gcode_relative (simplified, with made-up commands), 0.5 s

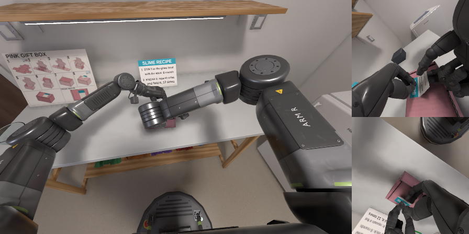R 506 31 911, 96 -3 -27, -27 2 -96, 13, tips 15 32 124, 24 62 125, 6 58 123, -10 40 65, -22 40 57. L 568 35 889, 6 -20 -98, -26 94 -21, 0, tips 15 -45 122, 24 -50 126, 5 -49 124, -10 -43 56, -22 -42 51. Base. Head -4 45. Camera 110 -4 1334, 64 -5 -77, -7 -100 1

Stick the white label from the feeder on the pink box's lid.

T1 G91 G1 X-5.4 Y-0.1 Z8.6 A0.0 B0.0 C0.0 S21.7
T1 M100 (middle) 0.2 3.1 0.5
T1 M100 (little) 0.6 -0.2 2.1
